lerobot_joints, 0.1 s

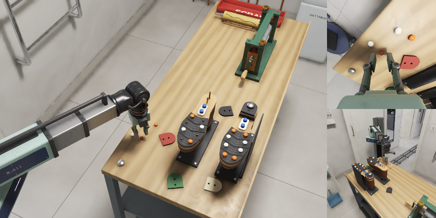R joints -45 88 99 98 0 -88 103, 516 462 44, 0 0 -100, 85 53 0, 29. Torso joints 623. Base. Camera 740 -410 1210, -10 65 -75, 99 13 -1
{"j1.pos": -44.8, "j2.pos": 88.2, "j3.pos": 98.5, "j4.pos": 98.5, "j5.pos": -0.2, "j6.pos": -88.2, "j7.pos": 103.1, "grip.pos": 30, "t1.pos": 622.8, "forward.pos": 0.0, "left.pos": 0.0, "turn_left.pos": 0.0}

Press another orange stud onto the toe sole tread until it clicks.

{"j1.pos": -44.5, "j2.pos": 86.4, "j3.pos": 98.7, "j4.pos": 98.7, "j5.pos": 0.3, "j6.pos": -86.5, "j7.pos": 102.3, "grip.pos": 30, "t1.pos": 622.8, "forward.pos": -0.1, "left.pos": 0.1, "turn_left.pos": 0.0}
